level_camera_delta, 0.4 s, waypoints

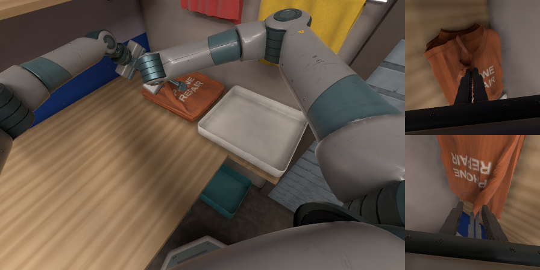R -148 434 624, -7 64 76, -60 58 -55, 44. L -209 465 695, 42 77 49, 50 -64 58, 5. Base. Head -20 52. Camera 1405, 0 79 61, 100 0 0

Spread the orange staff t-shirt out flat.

R485501498503490492500 L500500500500500500498 B500500500
